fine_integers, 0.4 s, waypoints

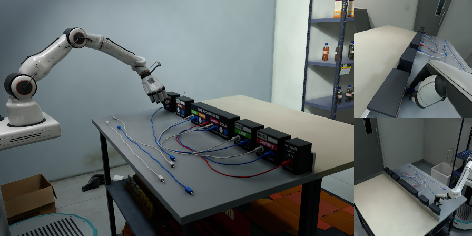R 807 -95 51, 38 -6 -92, -26 -97 -4, 0, tips 17 57 174, 22 84 179, 10 64 90, -14 61 80, -31 59 72. Base. Camera -208 -1604 492, 56 78 -28, 80 -60 -4
80739,-9514,5125,30458,-4113,6092,0,1670,5654,17442,2208,8421,17873,951,6409,8955,-1417,6117,7959,-3138,5928,7227,0,0,0

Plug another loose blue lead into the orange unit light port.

81462,-9484,5025,30490,-3970,6222,0,2307,7069,16979,2561,6344,17195,941,6403,8967,-1432,6147,7923,-3086,5927,7226,-19,1,-2
